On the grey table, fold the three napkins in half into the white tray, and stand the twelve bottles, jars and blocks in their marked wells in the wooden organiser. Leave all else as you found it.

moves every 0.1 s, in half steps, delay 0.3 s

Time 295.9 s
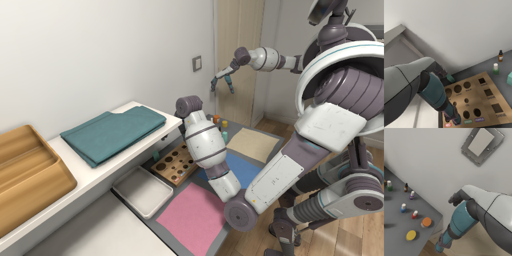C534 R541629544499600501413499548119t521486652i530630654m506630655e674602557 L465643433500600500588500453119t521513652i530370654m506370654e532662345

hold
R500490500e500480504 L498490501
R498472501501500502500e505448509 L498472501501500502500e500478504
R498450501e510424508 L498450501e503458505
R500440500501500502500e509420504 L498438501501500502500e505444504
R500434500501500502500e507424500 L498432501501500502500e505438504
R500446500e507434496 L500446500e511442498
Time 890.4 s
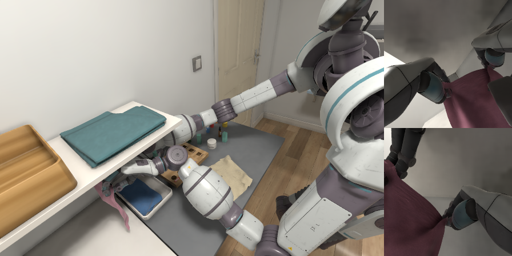C534 R380628379422545457460411478000t518548654i530559654m505560654e532625463 L416629350428556459549583528000t522448650i529431653m506432652e550670313

hold
hold
hold
hold
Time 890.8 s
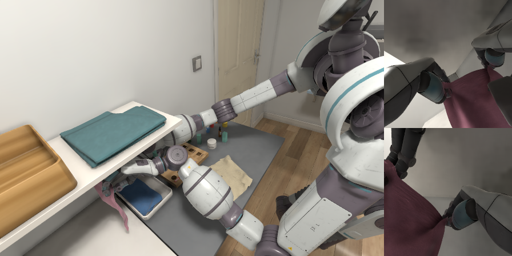C534 R380628379422545457460411478000t518548654i530559654m505560654e532625463 L416629350428556459549583528000t522448650i529431653m506432652e550670313

hold
hold
hold
R503502505501500497500 L503502505
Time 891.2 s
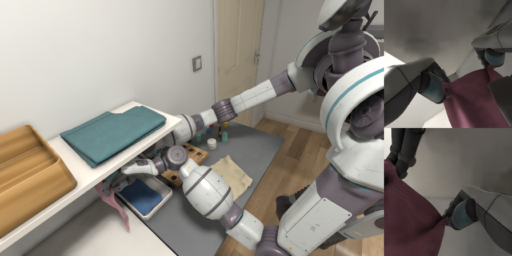C534 R380628379422545457460411478000t518548654i530559654m505560654e532625463 L416629350428556459549583528000t522448650i529431653m506432652e550670313

R508506509502500496500 L506506510501500497500
R512508516503500493500 L512510516502500496500
R513508520505500492500 L514510519504500495500
R514510522506500491500 L515512521503500493500e496498498
R515512521505500490500 L516514523503500493500e484492482
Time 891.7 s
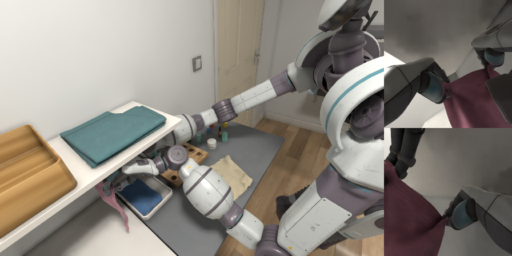C534 R381630380423548457458412477000t518548654i530559654m505560654e533627464 L417630351429557459550582528000t522448650i529431653m506432652e551670314

R515514521505500490500 L515514521503500493500e488494488
R515514521505500490500 L516514523503500493500
R516512523505502490500 L516510523504500495500
R517514524504502491500 L517514524503500493500
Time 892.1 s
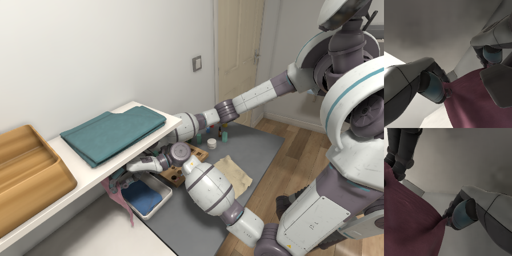C534 R385632385427554459452416474000t518548654i530559654m505560654e537630467 L420633356431561460553579530000t522448650i529431653m506432652e550670313

R518512522505500492500 L516514523503500493500e494498501
R516512523505500492500 L516514523503500493500e482492485
R515514521505500492500 L515514521505500492500e489494493
R515516521505500492500 L516514523505500492500e500502512
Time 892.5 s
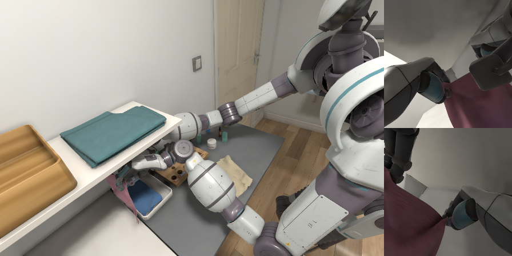C534 R388635390430561462447421471000t518548654i530559654m505560654e541634469 L424636361434565462556576532000t522448650i529431653m506432652e550670316

R516510523505500492500 L517512524503500493500e505504516
R519514523504500491500 L519514523503500493500e495498503
R516512523504500491500 L518512522505500492500e483492492
R516512523505500492500 L515514521505500492500e489494497
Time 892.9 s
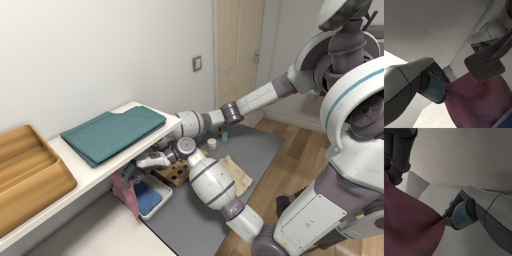C534 R392638394434566464442425468000t518548654i530559654m505560654e544636472 L427639365437569464560573534000t522448650i529431653m506432652e549670317

R515514521505500492500 L516516523505500492500e500502512
R516512523505500492500 L516514523503500493500e506504517
R516512523503500493500 L518512522503500493500e500502512
R514510519503500493500 L516510518503500493500e492496503
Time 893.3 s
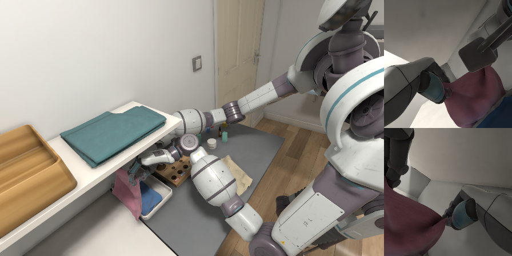C534 R396641399438571467438429466000t518548654i530559654m505560654e547636476 L431642370440573466563569536000t522448650i529431653m506432652e548669317

R512510512503500493500 L510508513e487494494
R507506507 L507506507502500496500e486492492
R503504505501500497500 Le490494495
L502500503
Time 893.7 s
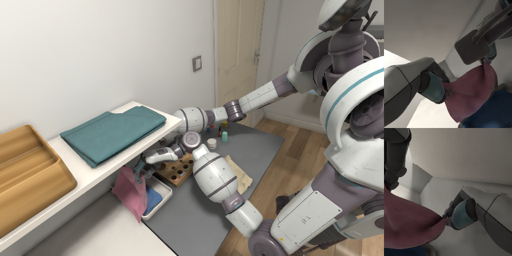C534 R399644404441574468435433465000t518548654i530559654m505560654e549636479 L434645375443576468566565537000t522448650i529431653m506432652e547669318

hold
L500500500
R500500500
hold
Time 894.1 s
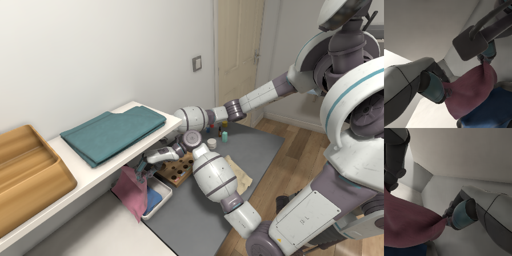C534 R400644405442575469434434464000t518548654i530559654m505560654e550636480 L435645376444577469567564538000t522448650i529431653m506432652e545668317

hold
R503504505502500499500 L502504503
R507508507502500496500 L507508507501500497500
R509510511504500495500 L509510511501500494500
R511510514503500493500 L511510514503500493500
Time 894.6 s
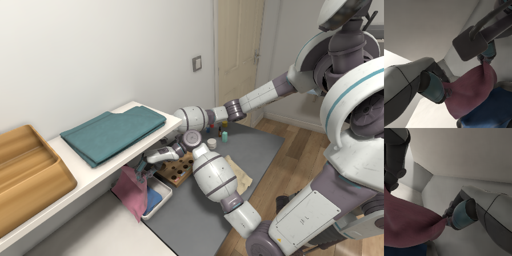C534 R400644405442576469434435464000t518548654i530559654m505560654e550636480 L435646376444577469567564538000t522448650i529431653m506432652e546668317

R512514516503498493500 L512514516505500492500
R513516518505498492500 L512516516505500492500
R513516518505500492500 L512516516505498492500
R515514517504500491500 L512514516505498492500
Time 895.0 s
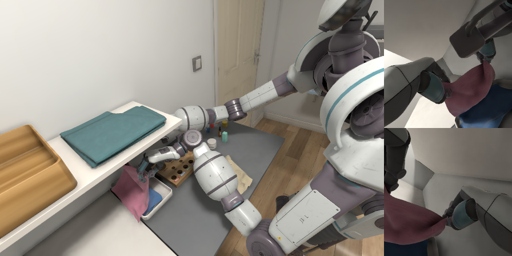C534 R402647407446579471431438462000t518548654i531559654m505561654e551635483 L437648378447579470569561539000t522448650i529431653m506432652e547669320

R515516517504500491500 L513514518502500492500
R513514518505500492500 L513514518502500492500
R513518518505500492500 L515518517505500492500
R513516518505500492500 L514516515505500492500
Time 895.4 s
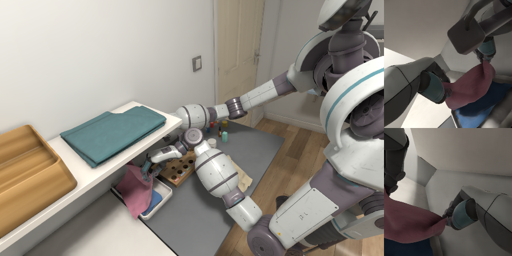C534 R405650411450582473428443460000t518548654i531560654m505561654e553634486 L440651382452583472572555542000t522448650i529431653m506432652e549670324

R513516518503500493500 L512516516503500493500e505502509
R512516516503500493500 L513516518503500493500
R513518518505500492500 L513516518505500492500
R513516518505500492500 L512516516505500492500
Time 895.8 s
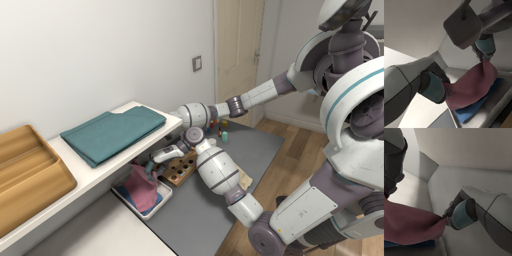C534 R409654415455586476425448458000t518548653i531560654m505561654e554634489 L443655385457586475575550543000t522447650i529431653m506432652e551671327

R512514516503500493500 L511516514503500493500
R512514512503500493500 L512514512502500496500
R508512509 L509510511502500496500
R505508509501500497500 L507508507502500496500
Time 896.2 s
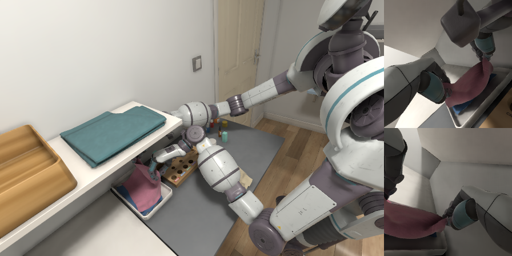C534 R411657419459588478423453457000t518548653i531560654m505561655e556633491 L446659389461589477577545544000t522447650i529431653m506432652e552671330

R503504505501500497500 L503504505
hold
hold
hold
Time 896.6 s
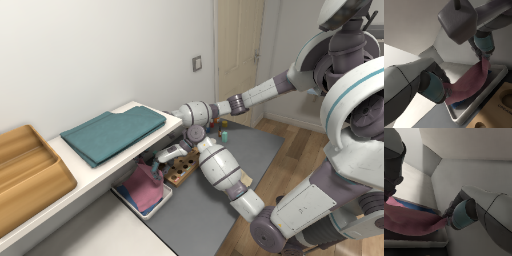C534 R413660421461590479421456457000t518549653i531560654m505561655e557633492 L448661391463591479579542545000t522447650i529431653m506432652e554672332

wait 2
R500504500502500499500 L501500502
R499506498502500496500 L502500503
R498510497503500493500 L504498507
R497512495504500491500 L505498509502500499500
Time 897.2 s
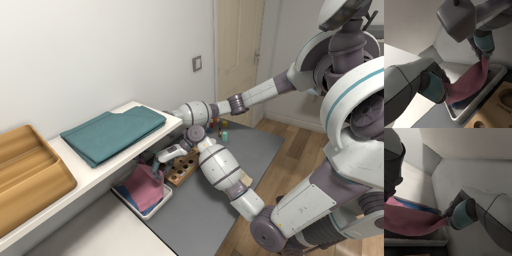C534 R413660421462590479421457456000t518549653i531560654m505561655e556633492 L448661391463591479579542545000t522447650i529431653m506432652e554672332

R499514494505500490500 L506498510
R497512495506500491500 L506498510
R497514495506500491500 L508496509
R499514494505500490500 L508498509502500499500
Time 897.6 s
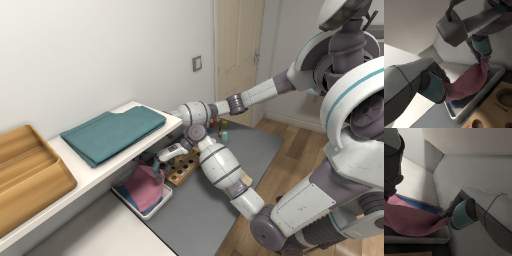C534 R413663420467593482419463455000t518549653i531560654m505561655e554631491 L449660393464591479579542545000t522447650i529431653m506432652e554672333

R500510496505500492500 L505498509
R499506498502500496500 L503500505
hold
L501500502
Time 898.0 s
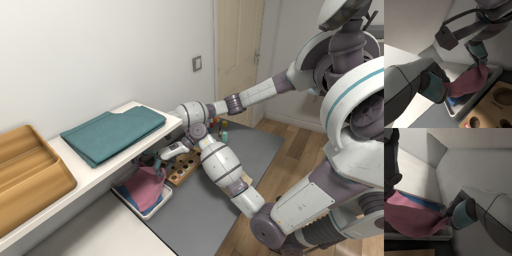C534 R413665419473595485417470454000t518549653i531560654m505561655e551630489 L450660395464591480579541545000t522447650i529431653m506432652e555672335

hold
hold
R498494497498502501500 L497496495e492498491
R495488496496502505500 L495492491497502502500
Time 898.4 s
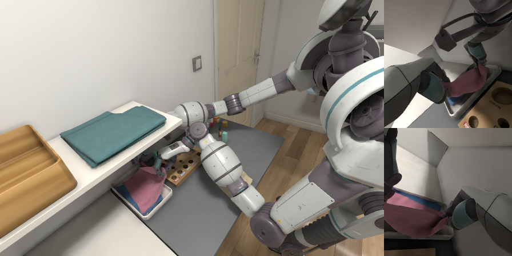C534 R413666419474595486416470454000t518549653i531560654m505561655e551630488 L451660396464591480579541545000t522447650i529431653m506432652e555672336

R493482493496500509500 L491486489496502505500
R492480491495500510500 L490484487497500507500
R491476489494500513500 L486482485495500508500
R490476487492500514500 L485482483495500508500
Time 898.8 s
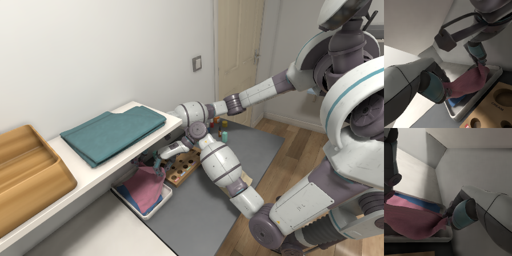C534 R412664418471594484417467455000t518549653i531560654m505561655e551631488 L450658394462590479579543544000t522447650i529431653m506432652e553671333

R489476486492500514500 L485480483496500509500
R489474486492500514500 L486478485496500509500
R490474487492500514500 L488480484494500509500
R490474487492500514500 L488482484494500509500
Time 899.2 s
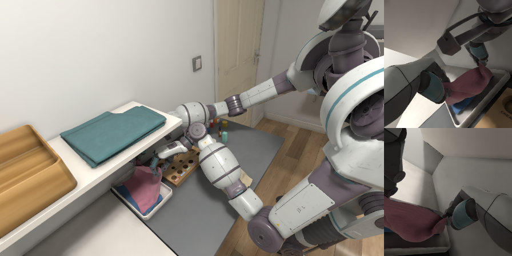C534 R409658415462590479421457457000t518549653i531560654m505561655e552632487 L446654391457587476576549543000t522447650i529431653m506432652e551671331

R490474487492500514500 L486482485494500509500
R489474486492500514500 L486482485496500509500
R490476487492502514500 L485482483496500509500
R490476487491502512500 L485484483495500508500e485494479
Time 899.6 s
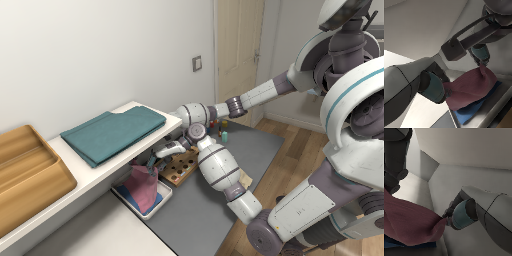C534 R407652412453585474426447459000t518548653i531560654m505561655e553634486 L443650387452583472573555541000t522447650i529431653m506432652e549670327

R490474487491500512500 L485482483494500509500
R487470487492500514500 L486482485494500509500
R489472486492500514500 L486482485496500509500
R489474486494500513500 L486482485496500509500
